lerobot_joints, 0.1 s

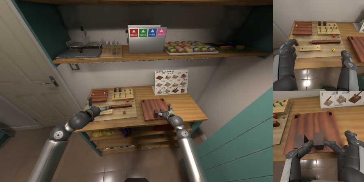R joints -3 6 1 105 -13 -49 101, 622 -237 125, 78 7 -63, 10 -100 0, 22, tips 0 -20 144, 23 78 145, 0 20 146, -23 82 144. L joints -5 26 3 132 -38 -66 147, 557 270 275, 82 1 -58, 1 -100 0, 126, tips 0 76 145, 23 -74 147, 0 -74 147, -23 -74 147. Torso joints 921. Base. Head 0 41. Camera 136 1 797, 75 0 -66, 0 -100 0
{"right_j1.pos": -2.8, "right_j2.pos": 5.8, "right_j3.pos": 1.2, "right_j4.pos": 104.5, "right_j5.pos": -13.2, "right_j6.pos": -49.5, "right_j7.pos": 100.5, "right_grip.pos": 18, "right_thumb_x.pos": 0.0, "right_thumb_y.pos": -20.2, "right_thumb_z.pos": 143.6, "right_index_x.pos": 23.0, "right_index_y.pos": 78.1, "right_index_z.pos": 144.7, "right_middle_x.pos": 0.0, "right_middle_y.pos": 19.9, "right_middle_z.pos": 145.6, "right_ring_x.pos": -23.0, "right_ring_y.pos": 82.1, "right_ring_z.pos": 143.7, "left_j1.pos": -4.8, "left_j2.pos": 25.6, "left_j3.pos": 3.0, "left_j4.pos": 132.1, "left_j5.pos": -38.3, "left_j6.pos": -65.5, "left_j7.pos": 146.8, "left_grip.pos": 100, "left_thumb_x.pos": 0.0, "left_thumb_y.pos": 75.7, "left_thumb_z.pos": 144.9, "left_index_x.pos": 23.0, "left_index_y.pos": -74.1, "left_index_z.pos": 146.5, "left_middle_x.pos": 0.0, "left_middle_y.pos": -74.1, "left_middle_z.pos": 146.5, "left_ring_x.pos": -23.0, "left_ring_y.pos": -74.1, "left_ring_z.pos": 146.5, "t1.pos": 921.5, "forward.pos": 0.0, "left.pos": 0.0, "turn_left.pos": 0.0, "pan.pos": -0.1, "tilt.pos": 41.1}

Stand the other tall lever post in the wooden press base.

{"right_j1.pos": -2.6, "right_j2.pos": 6.0, "right_j3.pos": 0.8, "right_j4.pos": 102.8, "right_j5.pos": -12.8, "right_j6.pos": -48.5, "right_j7.pos": 100.4, "right_grip.pos": 6, "right_thumb_x.pos": 0.0, "right_thumb_y.pos": 9.1, "right_thumb_z.pos": 127.6, "right_index_x.pos": 23.0, "right_index_y.pos": 77.9, "right_index_z.pos": 144.7, "right_middle_x.pos": 0.0, "right_middle_y.pos": -24.9, "right_middle_z.pos": 117.3, "right_ring_x.pos": -23.0, "right_ring_y.pos": 81.8, "right_ring_z.pos": 143.9, "left_j1.pos": -4.6, "left_j2.pos": 25.6, "left_j3.pos": 2.8, "left_j4.pos": 131.8, "left_j5.pos": -38.1, "left_j6.pos": -65.6, "left_j7.pos": 146.6, "left_grip.pos": 100, "left_thumb_x.pos": 0.0, "left_thumb_y.pos": 75.8, "left_thumb_z.pos": 144.9, "left_index_x.pos": 23.0, "left_index_y.pos": -74.1, "left_index_z.pos": 146.5, "left_middle_x.pos": 0.0, "left_middle_y.pos": -74.1, "left_middle_z.pos": 146.5, "left_ring_x.pos": -23.0, "left_ring_y.pos": -74.1, "left_ring_z.pos": 146.5, "t1.pos": 921.5, "forward.pos": 0.1, "left.pos": 0.1, "turn_left.pos": 0.0, "pan.pos": -0.1, "tilt.pos": 41.1}
